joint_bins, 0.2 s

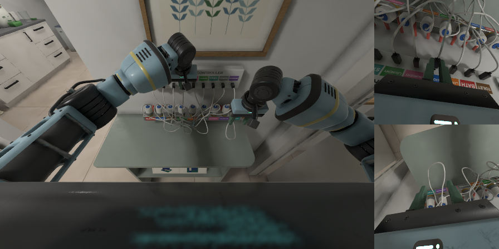R joints 78 46 -64 116 69 -99 62, 450 -211 208, 19 1 -98, -1 100 0, 50. L joints 91 5 -68 66 51 -91 54, 624 17 260, 42 0 -91, 0 100 0, 13. Torso joints 505. Base. Head 0 51. Camera 111 0 604, 63 0 -77, 0 -100 0

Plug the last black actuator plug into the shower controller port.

128 127 127 124 128 129 125 115 127 128 128 129 128 126 129 0 128 127 128 128 128 128
